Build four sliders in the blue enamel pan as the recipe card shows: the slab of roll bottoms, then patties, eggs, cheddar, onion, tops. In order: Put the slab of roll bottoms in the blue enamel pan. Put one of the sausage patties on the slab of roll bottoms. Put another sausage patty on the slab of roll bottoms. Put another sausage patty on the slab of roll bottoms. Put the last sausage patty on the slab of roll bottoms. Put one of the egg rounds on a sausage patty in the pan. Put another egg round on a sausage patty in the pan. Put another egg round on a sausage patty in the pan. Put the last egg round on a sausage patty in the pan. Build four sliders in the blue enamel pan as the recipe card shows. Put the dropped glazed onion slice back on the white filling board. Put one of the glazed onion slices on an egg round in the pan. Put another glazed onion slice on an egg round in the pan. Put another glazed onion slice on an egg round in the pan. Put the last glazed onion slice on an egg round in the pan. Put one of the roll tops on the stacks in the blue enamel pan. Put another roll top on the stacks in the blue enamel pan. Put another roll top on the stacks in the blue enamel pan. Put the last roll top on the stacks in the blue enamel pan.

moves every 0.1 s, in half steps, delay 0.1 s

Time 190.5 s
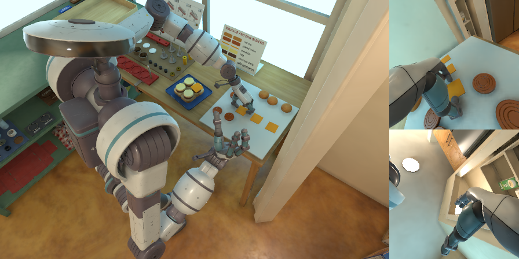C557 R520672367497409541546462419119t521486652i530630654m506630654e442767291 L554786470504600498424505565030t524477633i524407636m508446592e447670526

L501502498503500505500
L500502500t501500500
hold
hold
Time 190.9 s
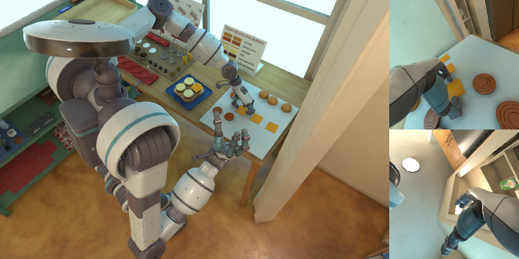C557 R520672367497409541546462419119t521486652i530630654m506630654e442767291 L554786470502600499424502565030t524477633i524407635m508446592e449669525

Lt500497500i500503500
Lt500493500i501507500
Lt500490500i501510500
Li500504500
Lt500499499i500501499m500500499
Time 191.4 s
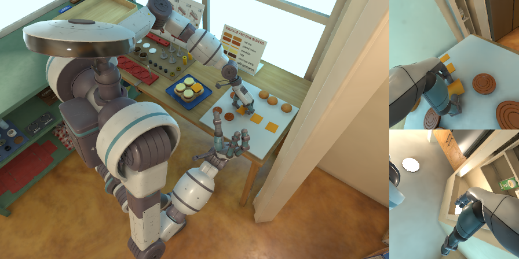C557 R520672367497409541546462419119t521486652i530630654m506630654e442767291 L554786470502600499424502565017t524468633i525415635m508446592e448669525

Lt500499499i500501499m501500496
hold
Li500503500m500500496
L500502500t500498500i500503500m500500496
